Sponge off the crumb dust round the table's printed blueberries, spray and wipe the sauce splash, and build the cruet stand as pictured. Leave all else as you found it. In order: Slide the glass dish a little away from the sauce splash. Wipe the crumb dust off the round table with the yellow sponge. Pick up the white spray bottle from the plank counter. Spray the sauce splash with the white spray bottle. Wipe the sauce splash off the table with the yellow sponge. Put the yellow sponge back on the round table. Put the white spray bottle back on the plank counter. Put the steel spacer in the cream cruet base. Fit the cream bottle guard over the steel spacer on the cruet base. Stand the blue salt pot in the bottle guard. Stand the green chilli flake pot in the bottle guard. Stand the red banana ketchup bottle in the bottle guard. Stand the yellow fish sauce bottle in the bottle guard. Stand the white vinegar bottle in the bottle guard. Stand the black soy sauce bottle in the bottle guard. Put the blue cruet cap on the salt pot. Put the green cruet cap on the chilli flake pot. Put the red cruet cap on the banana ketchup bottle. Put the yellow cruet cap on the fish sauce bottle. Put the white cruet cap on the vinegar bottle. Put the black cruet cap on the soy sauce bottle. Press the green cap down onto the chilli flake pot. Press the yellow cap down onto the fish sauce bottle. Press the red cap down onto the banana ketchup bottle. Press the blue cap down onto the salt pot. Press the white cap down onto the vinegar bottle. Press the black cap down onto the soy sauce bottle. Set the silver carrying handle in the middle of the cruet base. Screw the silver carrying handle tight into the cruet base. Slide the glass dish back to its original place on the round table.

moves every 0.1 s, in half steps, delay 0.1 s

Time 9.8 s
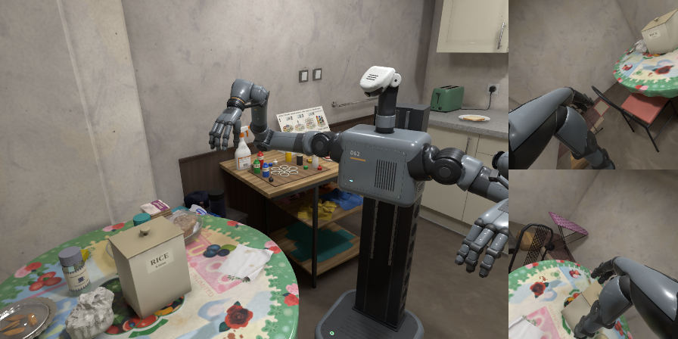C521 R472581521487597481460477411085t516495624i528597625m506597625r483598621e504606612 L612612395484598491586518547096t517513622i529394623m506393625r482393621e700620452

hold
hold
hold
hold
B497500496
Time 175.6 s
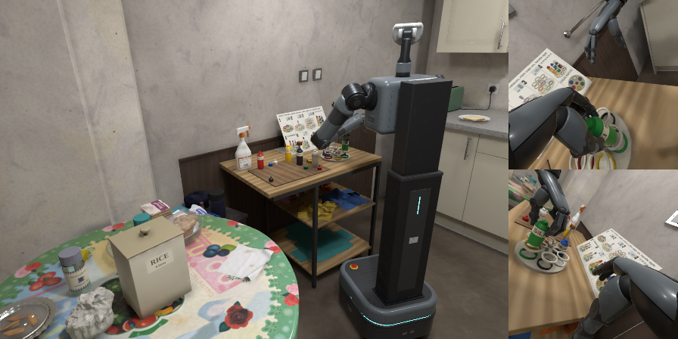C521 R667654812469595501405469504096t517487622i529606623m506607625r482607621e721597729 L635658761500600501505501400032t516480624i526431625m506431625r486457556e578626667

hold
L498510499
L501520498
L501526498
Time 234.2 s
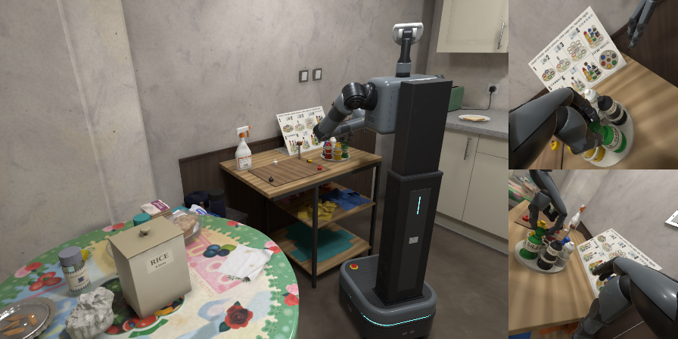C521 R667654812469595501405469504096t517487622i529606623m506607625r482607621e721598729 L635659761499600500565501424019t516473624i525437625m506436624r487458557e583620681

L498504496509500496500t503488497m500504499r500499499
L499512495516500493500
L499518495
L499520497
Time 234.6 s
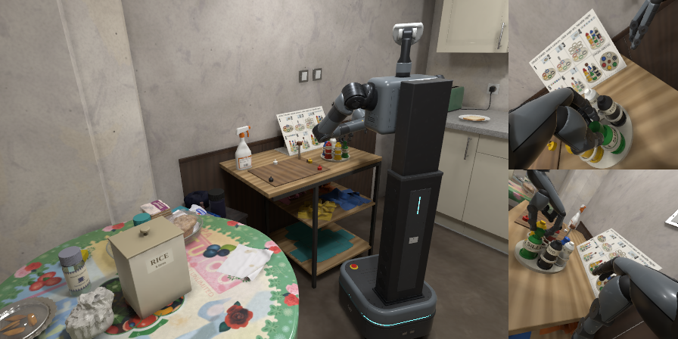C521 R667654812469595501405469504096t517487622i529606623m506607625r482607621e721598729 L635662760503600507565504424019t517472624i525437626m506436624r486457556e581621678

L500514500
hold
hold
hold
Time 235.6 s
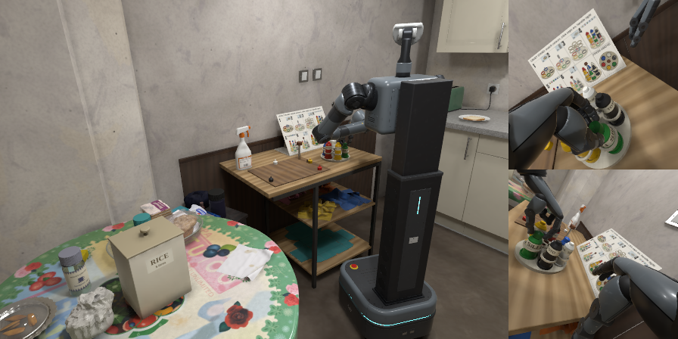C521 R667654812469595501405469504096t517487622i529606623m506607625r482607621e721598729 L635663760503600507565504424023t517475624i525435626m506435624r486457556e581621678

Lt500505499i501493499m500494500r500501502
L500498500t500510500i501487499m500489500r500501505
Lr500501505
Lt500505500i501493500r500501505
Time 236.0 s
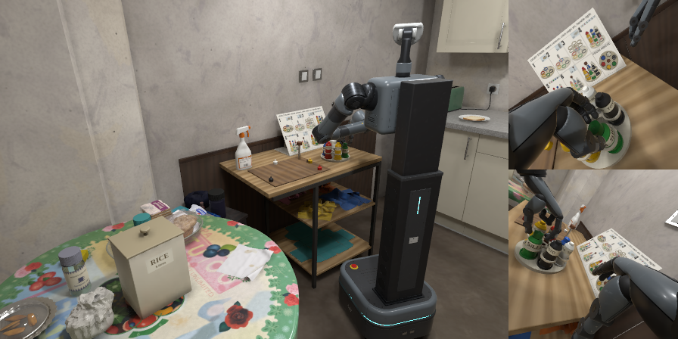C521 R667654812469595501405469504096t517487622i529606623m506607625r482607621e721598729 L635663760503600507565504424042t517483624i526424625m506425624r487458560e581621678

Li500498500r500501505
Lm500499500r500501505
hold
L500498500
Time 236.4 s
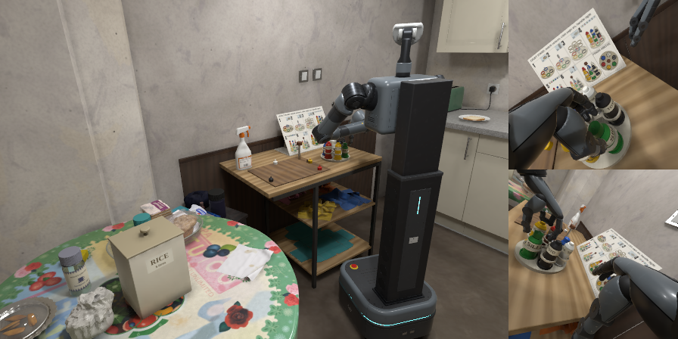C521 R667654812469595501405469504096t517487622i529606623m506607625r482607621e721598729 L635663760503600507565504424045t517484623i526422625m506423624r487459566e581621678

L500492500i500501500e495494504
L501466498e495490509
L498442496e491488508
L481434480500504500500e473488494
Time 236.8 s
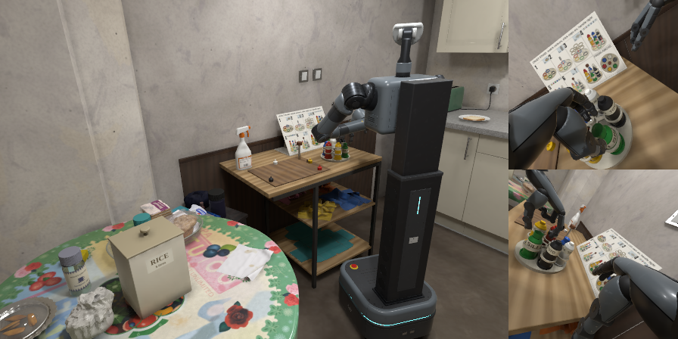C521 R667654812469595501405469504096t517487622i529606623m506607625r482607621e721597729 L635656760503600508565504424045t517484623i526423625m506423624r487459566e580620679

L462446462499508502500e452490475
L444480445499514502500e435494449
L431516435497516501500e425494426
L429532431496516502500e423488414
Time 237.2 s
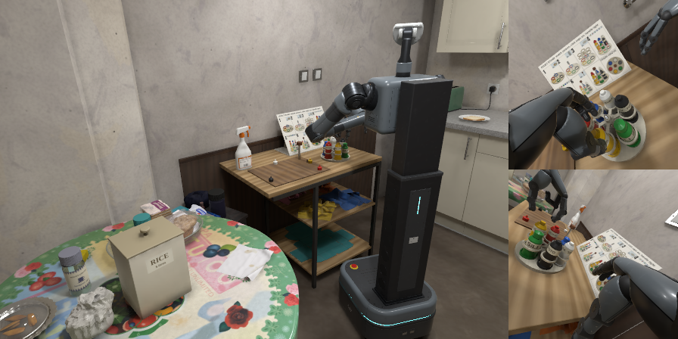C521 R667654812469595501405469504096t517487622i529606623m506607625r482607621e721597729 L622652748503600506556504418045t517484623i526423625m506423624r487459566e567618669

L428534428496516502500e426478409
L430534429496518502500e429466406
L432532430496518502500e434456406
L430532429496516502500e440444408
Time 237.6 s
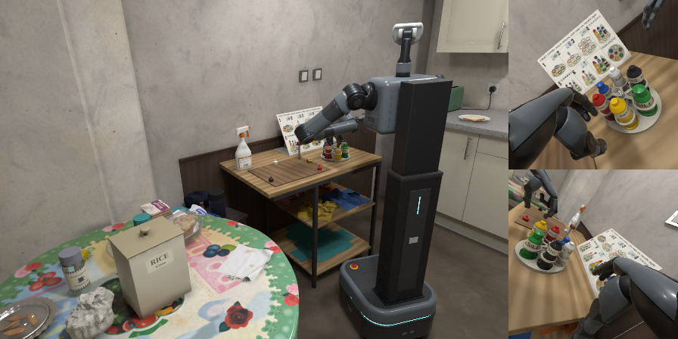C521 R667654812469595501405469504096t517487622i529606623m506607625r482607621e721597729 L607660732501600504545503411045t517484623i526423625m506423624r487459566e552611649

L429532431496516502500
L429534431496516502500
L432536430497516501500
L438538436497516501500
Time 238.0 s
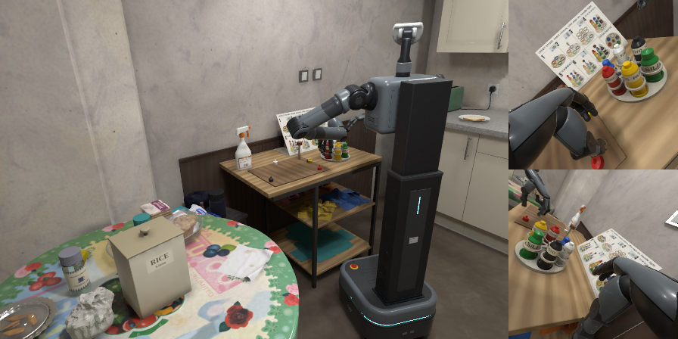C521 R667654812469595501405469504096t517487622i529606623m506607625r482607621e721597729 L592667717501600501534501406045t517484623i526423625m506423624r487459566e542596630

L445544447497514501500
L467546469e496478479
L486546488499502502500
L498528499
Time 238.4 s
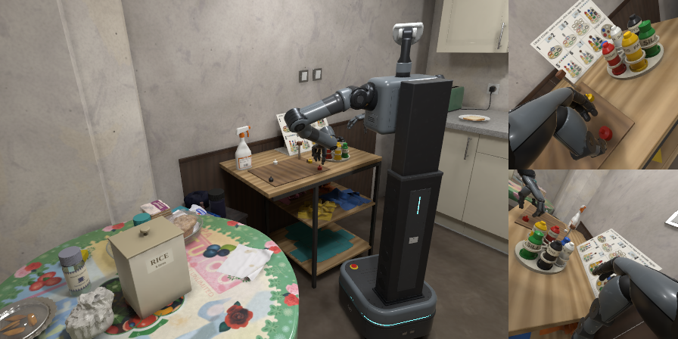C521 R666654811469595501405469504096t517487622i529606623m506607625r482607621e721598729 L586676712500600500529501404045t517484623i526423625m506423624r487459566e541590624

hold
hold
L500500500
L500502500t500497500i500503500m500502500
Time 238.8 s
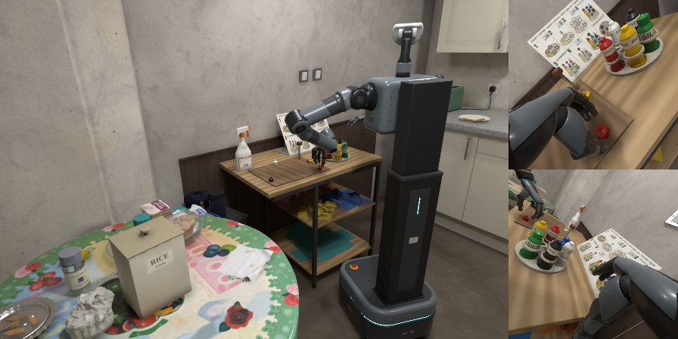C521 R667654812469595501405469505096t517487622i529606623m506607625r482607621e721597729 L586677712500600500529500404045t517484623i526423625m506423624r487459566e541591624

L499514502t500495500i499506500m500505500
L499526502
L500530500t500496500i499506500m500505500
L500526500t500496500i499506500m500505500
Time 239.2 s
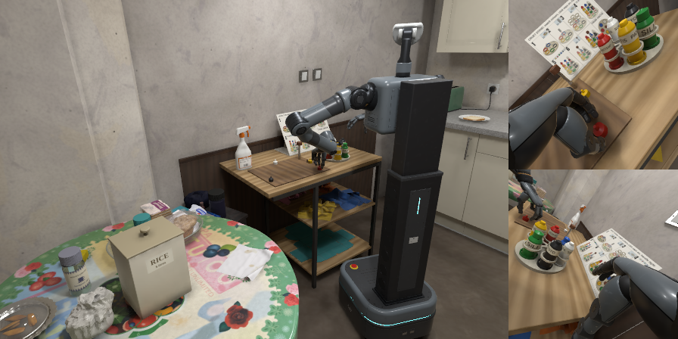C521 R667654812469595501405469505096t517487622i529606623m506607625r482607621e721597729 L586681712499600500529500404035t517479623i526429625m506428624r487459566e542594624

L502516501i499506500
Lt499496500i499506500m500505500
Lt499496500i499506500m500505500
Lt500496500i499506500
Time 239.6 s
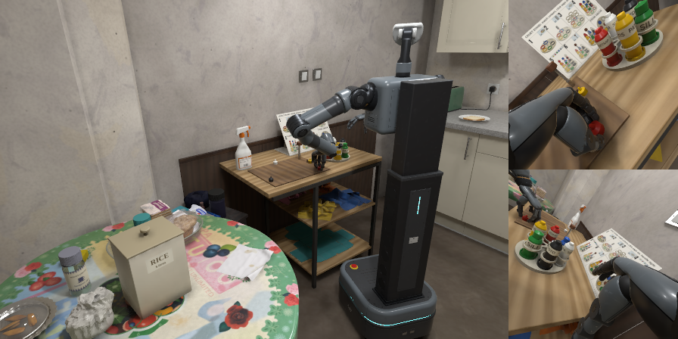C521 R667654812469595501405469504096t517487622i529606623m506607625r482607621e721597729 L586683712499600500529500404024t517476624i525436625m506434624r487459566e543596624

Lt500501500i500502499m500505500
Lt500501500i500501499m500505500
Lm500505500
Lt501498500m500499500
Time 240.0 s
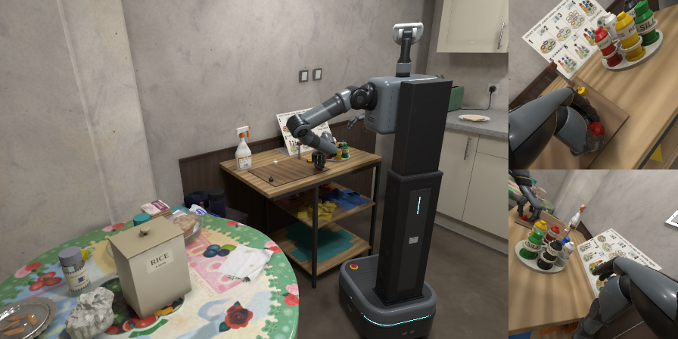C521 R667654812469595501405469504096t517487622i529606623m506607625r482607621e721597729 L586683712499600500529500404022t516477624i525438625m506439625r487459566e543596624

Lt501493499i500502499m500500499
Lt501489498i500504499m500502499r500500497
L502496501t500491498m500504499
L506474510t500494499r500500497
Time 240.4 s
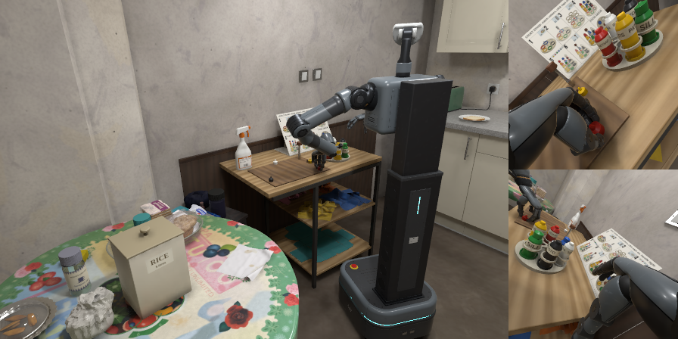C521 R667654812469595501405469504096t517487622i529606623m506607625r482607621e721597729 L586683712500600500529500404020t516474623i525438625m506438625r487459564e543596624

L511450525500502500500t501493499i500505499m500504498r500500497
L522440550500506500500r500500497
L532442572500508500500r500500497e498508559
L540444583500508500500m500503499r500500497e503516571
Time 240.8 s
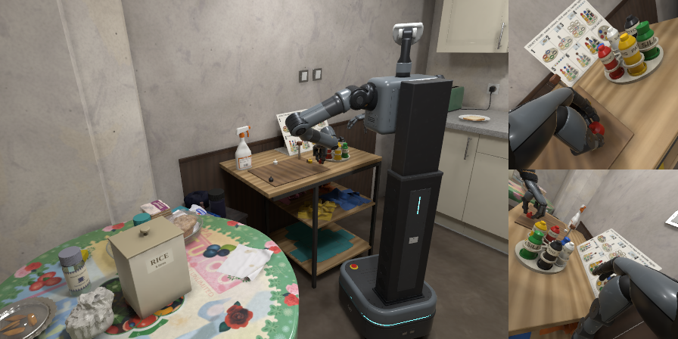C521 R667654811470595501405469504096t517487622i529606623m506607625r482607621e721597729 L592670724500600500525500403020t517475624i525438625m506438624r487459560e542595631

L539446585500508500500
L538446582500508500500
L539444580500508500500r500499498
L541444581500508500500
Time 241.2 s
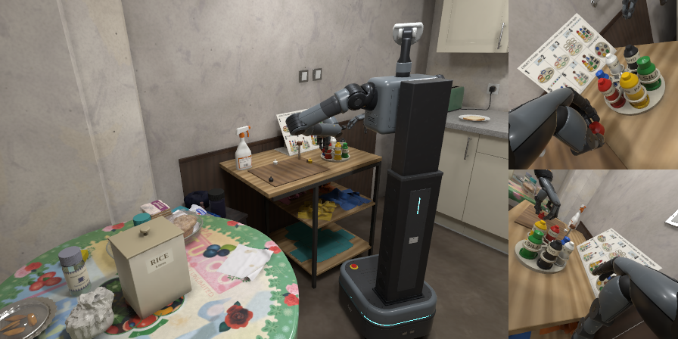C521 R667654812470595501405469505096t517487622i529606623m506607625r482607621e721597729 L599660740500600500520500402020t517475624i525438625m506438624r487459558e544599648

L539446580500508500500
L537448579502508501500
L534454573502506501500
L523486548500504500500e519500548
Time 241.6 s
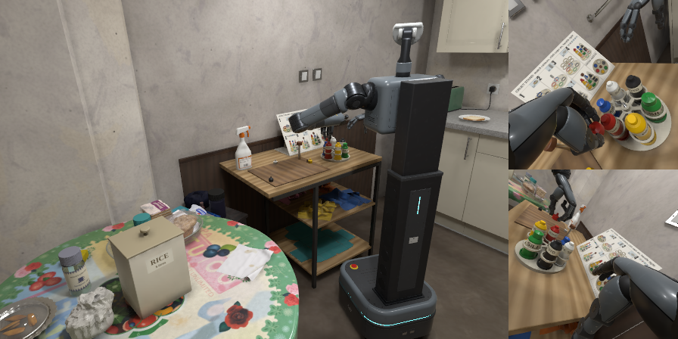C521 R667654812470595501405470505096t517487622i529606623m506607625r482607621e721597729 L607650757499600500514500401020t517475624i525438625m506438624r487458557e550601664

L511516525e513506521
L502522508t500492498r500499500e507508504
L500512500
L499506497
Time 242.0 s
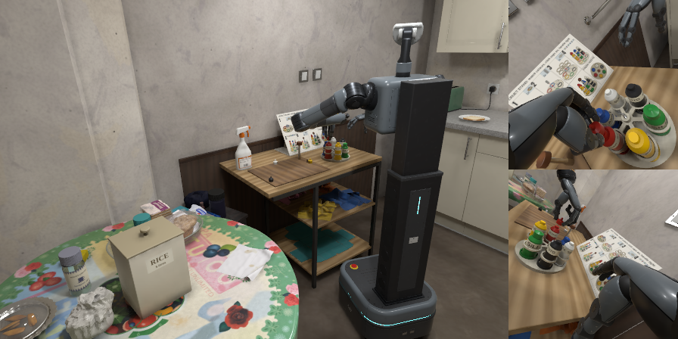C521 R667654812470595501405469505096t517487622i529606623m506607625r482607621e721597729 L609653760499600500514500401020t516475624i525438625m506438624r487458557e552602667

hold
hold
hold
L498508499504500498500
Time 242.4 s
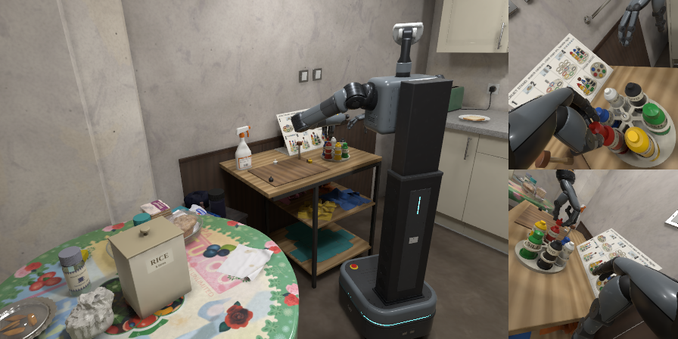C521 R667654812469595501405469504096t517487622i529606623m506607625r482607621e721597729 L609653760499600500514500401020t516475623i525438625m506438624r486457557e552602667

L497518498506500494500
L498522499503500495500
L500520500
L501514498
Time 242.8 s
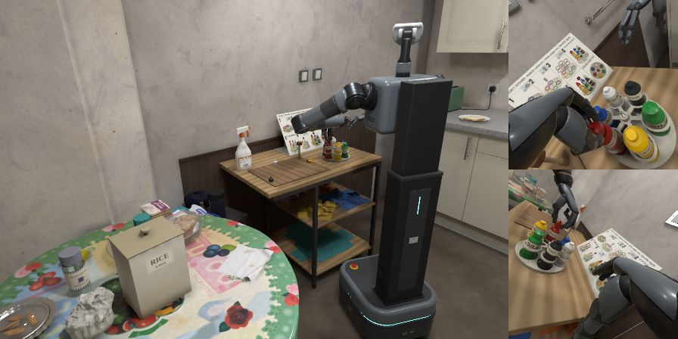C521 R667654812469595501405469504096t517487622i529606623m506607625r482607621e721597729 L608657760502600502514502401020t516475623i525438625m506438624r486457557e552604665

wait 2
L500502500
Lt501495499i500503499m500502499
Lt500498500i500501500m500501500
L500500500t500501500i500499500m500499500
Lt500501500i500499500m500499500
Lt500502500i500498500m500498500
Lt500502500i500497500m500497500
Lt500505500i501492500m500492500r500501501
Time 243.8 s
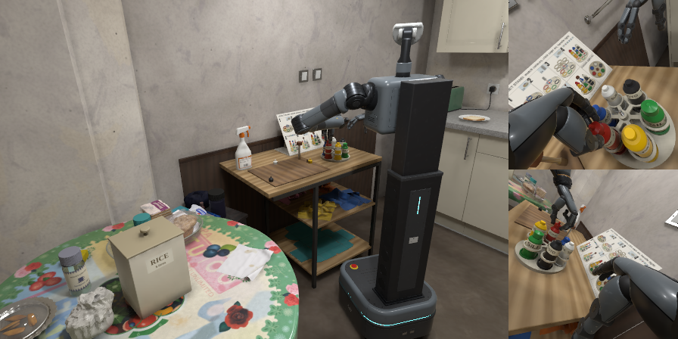C521 R667654812469595501405469504096t517487622i529606623m506607625r482607621e721597729 L608657760502600502514502401024t516477624i525436625m506436625r486457557e552604664

Lt501510500i501487500m500487500r500501505
Lt501507500r500502506
Lt501503500r500502506
Lr500501505
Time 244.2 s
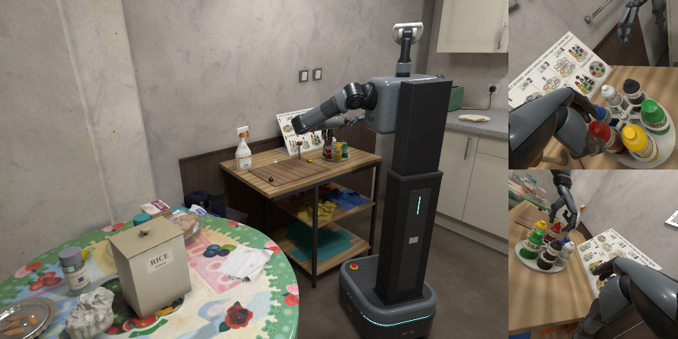C521 R667654812469595501405469504096t517487622i529606623m506607625r482607621e721597729 L608657760502600502514502401044t516485624i526424625m506424625r487459562e552604664

hold
hold
L500498500r500500501
L500492500
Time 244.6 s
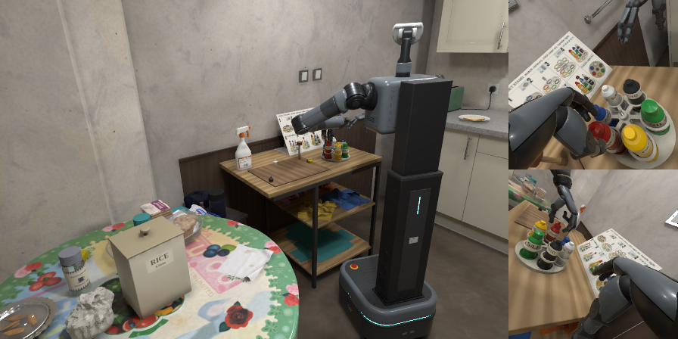C521 R667654812469595501405469504096t517487622i529606623m506607625r482607621e721597729 L609657760502600502514502401045t517484624i526423625m506423625r487460566e552604664

L497470498
L488454493
L464482479
L440526468499498502500e471482451
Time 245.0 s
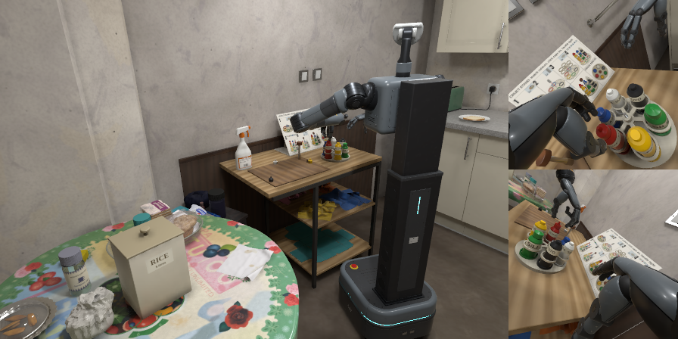C521 R667654812469595501405469505096t517487622i529606623m506607625r482607621e721597729 L603653757502600502514502401045t517484624i526423625m506423625r487460566e549601662

L426550460e473482443
L425556459497498501500e476484442
L428556461497498501500e481486445
L429556463499496502500e485488450
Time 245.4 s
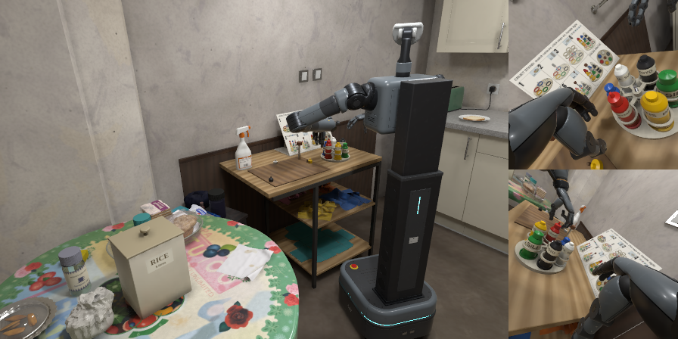C521 R666654812470595501405469504096t517487622i529606623m506607625r482607621e721597729 L589663749501600501515501401045t517484624i526423625m506423625r487460566e544597650

L433552464
L438550467499498502500
L457546478
L479542488
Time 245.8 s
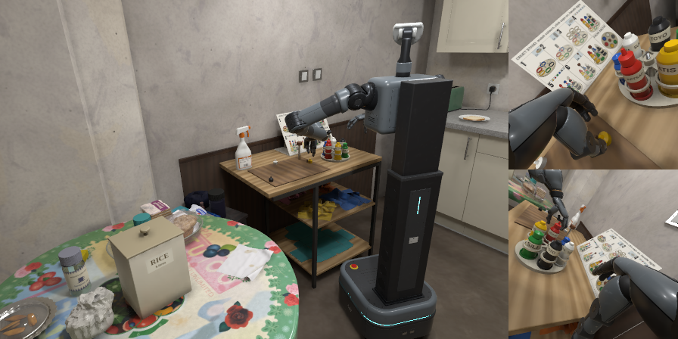C521 R666654811469595501405469504096t517487622i529606623m506607625r482607621e721597729 L576675743500600500517500401045t517484624i526423625m506423625r487460566e542596642

L496526495
L500508500
hold
hold
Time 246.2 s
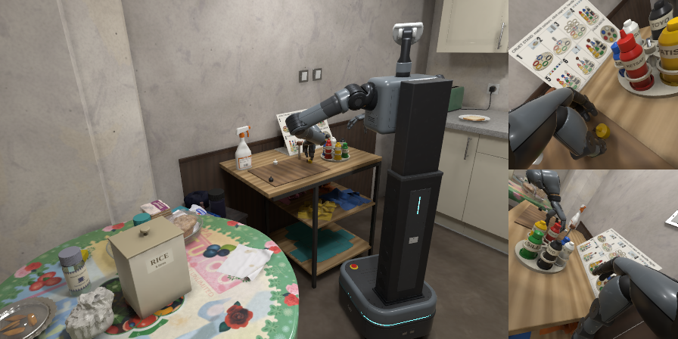C521 R667654812469595501405469504096t517487622i529606623m506607625r482607621e721597729 L576677742500600500517500401045t517484624i526423625m506423625r487460566e543598641

L500512500t500497500i500503500m500503500
L502526501t500495500i499505500m500505500
L502530501t500495500i499505500m500505500
L502524501t500495500i499505500m500505500
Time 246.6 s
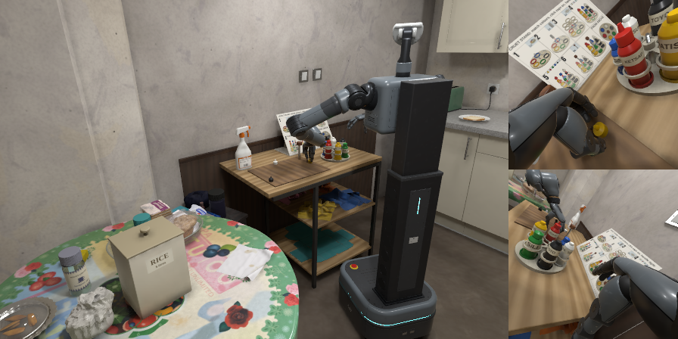C521 R667654812469595501405469505096t517487622i529606623m506607625r482607621e721597729 L576682743500600500517500401036t517480624i526428625m506428625r487460566e544600642

L501516498t500496500i499506500m500505500
L501506498t500496500i499506500m500505500
Lt500496500i499506500m500505500
Lt500495500i499506500m500501500
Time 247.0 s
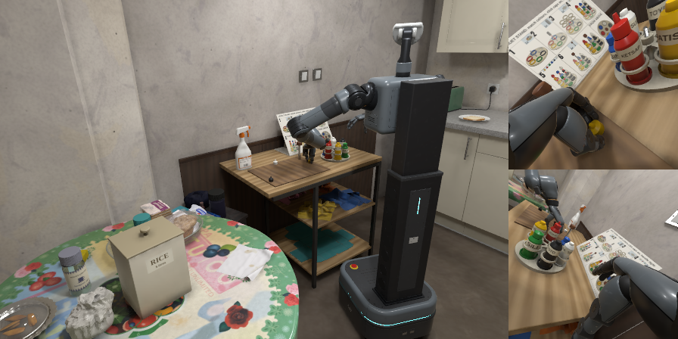C521 R667654812469595501405469504096t517487622i529606623m506607625r482607621e721597729 L576683743500600500517500401025t517475624i525435625m506432625r487460566e545602642

Lt500495500i499506500
Lt500499500i500502500m500501500
Lt501496499i500503499m500503499r500500499
Lt501492498i500504498m500505499r500500497
Lt501489497i500506498m500506498
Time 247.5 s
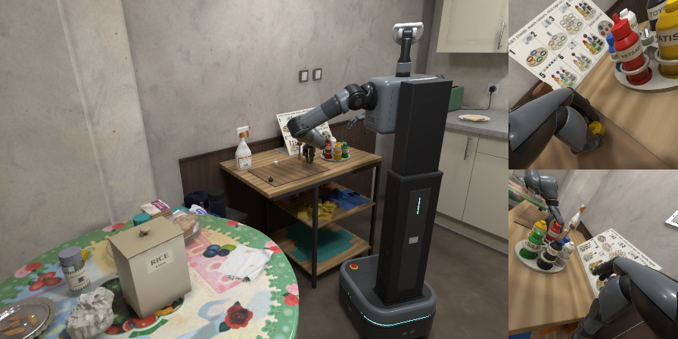C521 R667654812469595501405469504096t517487622i529606623m506607625r482607621e721597729 L576683743500600500517500401022t517473624i525436625m506434625r487460565e545602642

Lr500500497
Lt501490498i499508498r500500497
L500494500m500504499r500500497
L500466500r500500497
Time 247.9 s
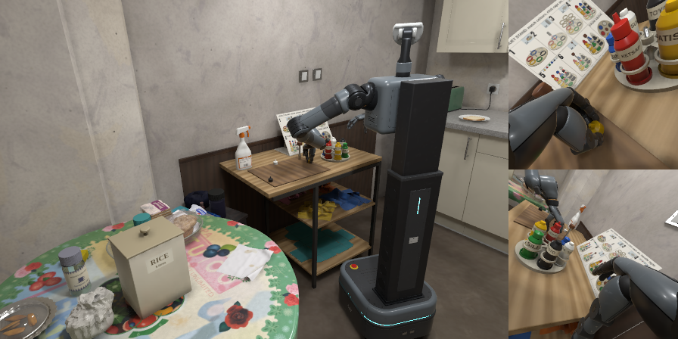C521 R667654812469595501405469504096t517487622i529606623m506607625r482607621e721597729 L576683743500600500517500401020t516472623i525436625m506436624r487460561e545602642

L500434500t502490498r500500497e479456500
L507410500
L520398502t502493498i500506498m500501499r500499498
L548412509500504500500
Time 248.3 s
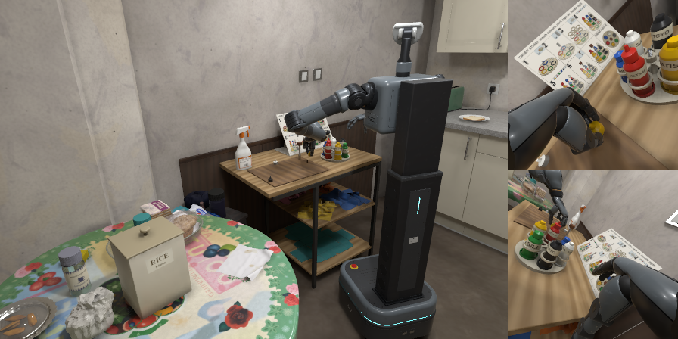C521 R667654812469595501405469504096t517487622i529606623m506607625r482607621e720597729 L578666743500600501517501401020t517473624i525437625m506436624r487460558e540592641

L574432515500508500500t501491498m500502499r500499499
L593454519497510501500r500499499
L603466522499510502500m500502500r500499499e521530560
L607472523500510500500i499507498r500499499e526532566
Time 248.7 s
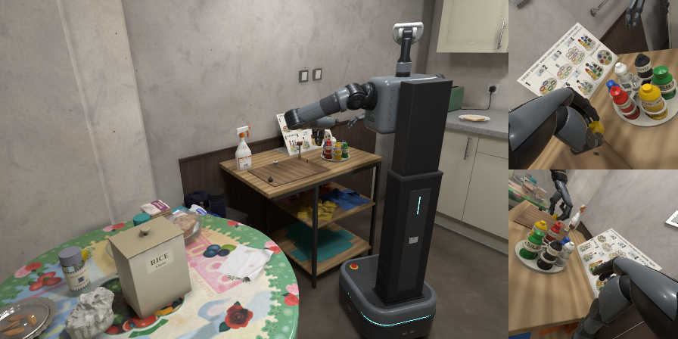C521 R667654812470595501405469504096t517487622i529606623m506607625r482607621e721597729 L599653747499600501510501400020t516473623i525437625m506436624r487458557e543595651

L605472522500510500500t502490497m500503499r500499499
L601474521500510500500
L593478519501510498500
L562502513t501493499i500506499m500501500
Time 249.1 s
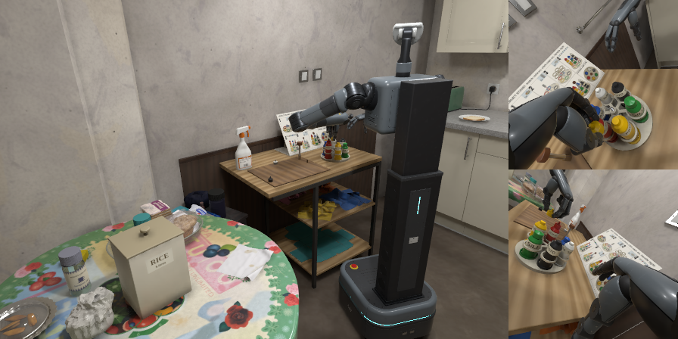C521 R667654812470595501405469505096t517487622i529606623m506607625r482607621e721597729 L618649751500600501503501400019t517472623i525437625m506436624r486457556e551602665

L532526505500502500500
L511528502
L500514500
L498504499
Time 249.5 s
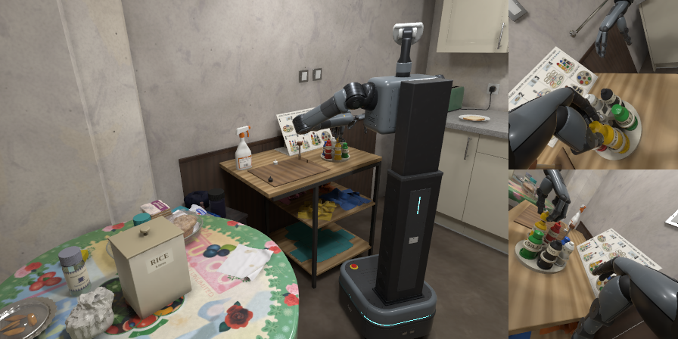C521 R667654812470595501405469504096t517487622i529606623m506607625r482607621e721597729 L622653752500600501502501400020t517473624i525437625m506436624r486457556e554605667

hold
hold
L500508500
L502514501
L502518501
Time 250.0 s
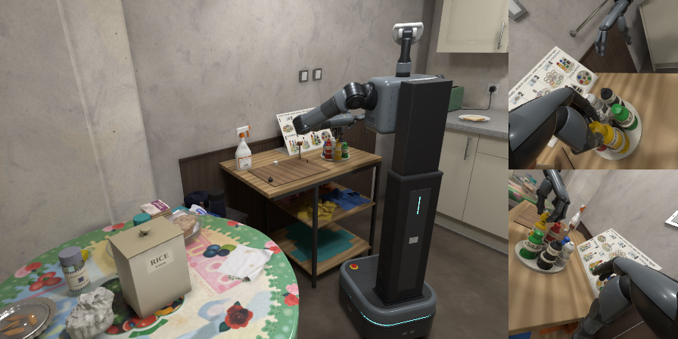C521 R667654812469595501405469504096t517487622i529606623m506607625r482607621e721597729 L622655752500600501502501400020t517473624i525437625m506436624r486457556e554605667

L499518502502500501500
hold
hold
hold
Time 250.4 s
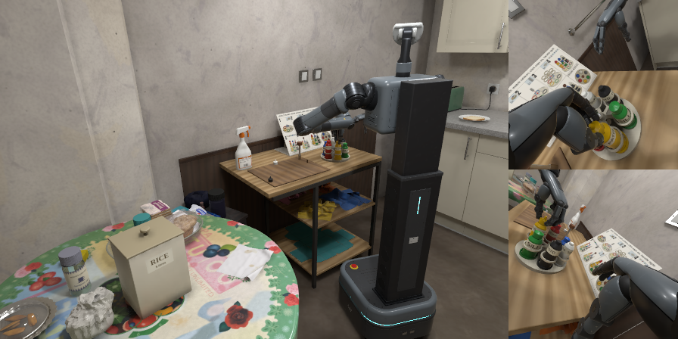C521 R667654812469595501405469504096t517487622i529606623m506607625r482607621e721597729 L622657752499600501502501400021t517474624i525436626m506436625r486457556e555606666

Lt501495499i500505499
Lt500498500i500502500m500501500
Lt500501500i500499500m500499500
Lt500501500i500499500m500498500
Lt500502500i500498500m500497500
Lt500502500i500497500m500497500
Lt500506500i501493500m500495500r500501502
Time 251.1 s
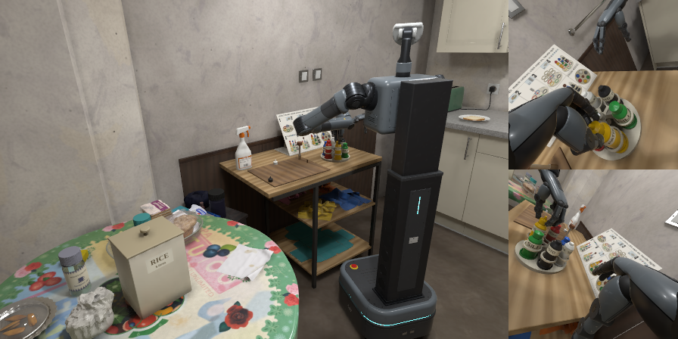C521 R667654812469595501405469504096t517487622i529606623m506607625r482607621e721597729 L622657752499600501502501400026t516476624i525433626m506432625r486457556e555606666

Lt500510500i501488499m500490500r500501505
Lt500508500m500491500r500503506
Lr500502506
Lr500501505
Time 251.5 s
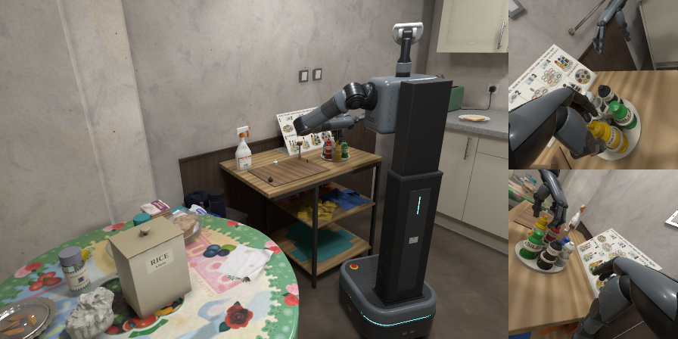C521 R667654812469595501405469504096t517487622i529606623m506607625r482607621e721597729 L622657752499600501502501400044t516484624i526423625m506423625r487460562e555606666

Lr500500504
hold
L501498498
L501492498
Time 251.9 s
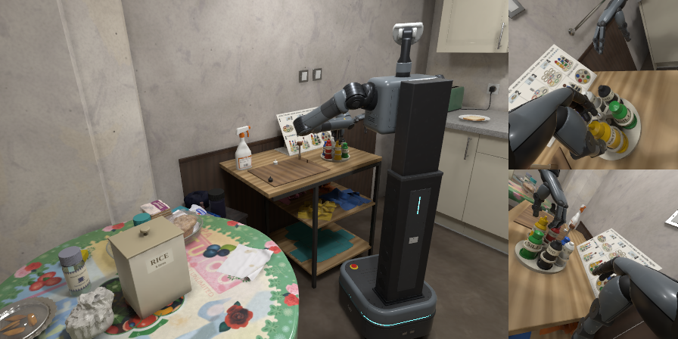C521 R667654812469595501405469504096t517487622i529606623m506607625r482607621e721597729 L622657752499600501502501400045t516485624i526422625m506423625r487460566e555606666

L500466500e489480507
L491440499
L460444498500496500500
L427466495500492500500
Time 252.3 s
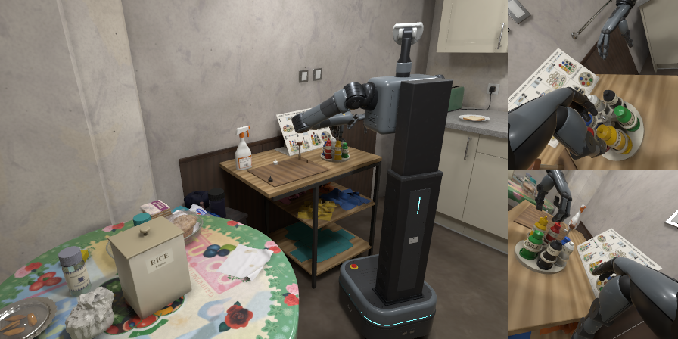C521 R667654812469595501405469505096t517487622i529606623m506607625r482607621e721597729 L617647752499600501504501400046t516485624i526422625m506423625r487460566e551601666

L406490492500490500500
L397506491500488500500
L392514491498488499500e466460443
L394514492500488500500e470456448
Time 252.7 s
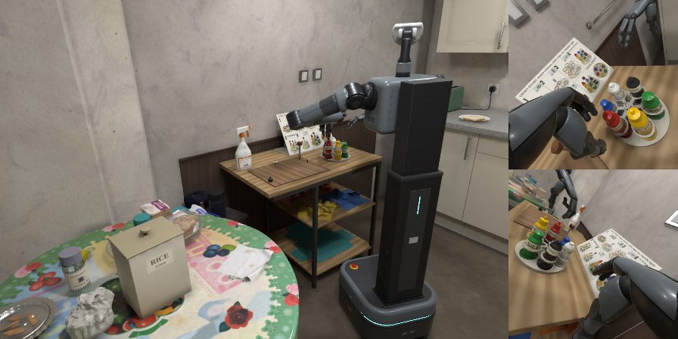C521 R666654812469595501405469504096t517487622i529606623m506607625r482607621e721597729 L597648750500600501512501401046t516485624i526422625m506423625r487460566e543594654

L393514494500488500500
L396514493500488500500
L396514493500488500500
L394514492500488500500
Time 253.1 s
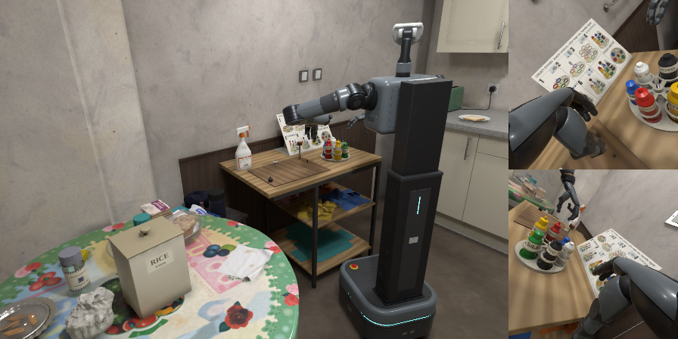C521 R667654812469595501405469504096t517487622i529606623m506607625r482607621e721597729 L572651749500600501522501402046t516485624i526422625m506423625r487460566e539586644

L392514491500488500500
L394514492500488500500
L396514493500488500500
L393514494500486500500e495474488
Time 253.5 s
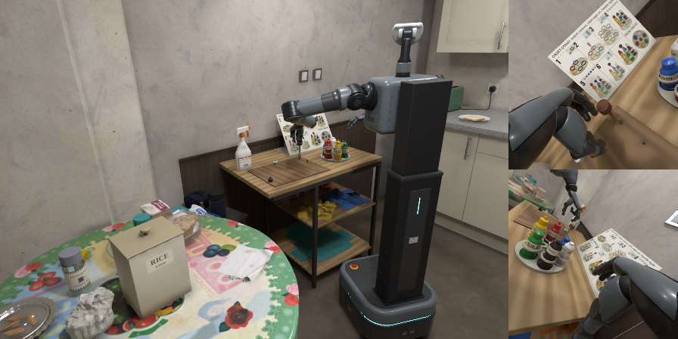C521 R667654812469595501405469504096t517487622i529606623m506607625r482607621e721597729 L552654747500600500529500404046t516485624i526422625m506423625r487460566e537580639

L394514492500486500500
L394516492499488502500
L401526491499488502500
L412540493500488500500
